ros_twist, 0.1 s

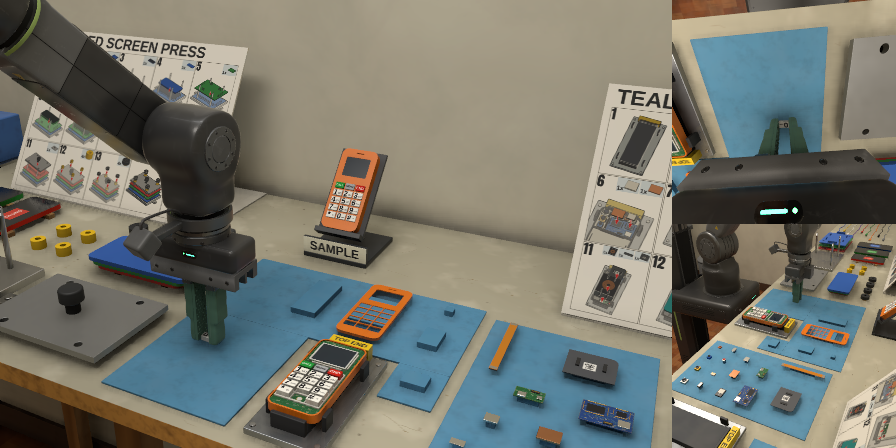R 423 -121 16, 0 0 -100, 3 100 0, 13. Camera -156 -531 454, 84 36 -40, 40 -92 1

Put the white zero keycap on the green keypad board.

twist: {linear: {x: -0.003, y: -0.010, z: 0.047}, angular: {x: 0.00, y: 0.00, z: 0.00}}
gripper: {position: 0.008}
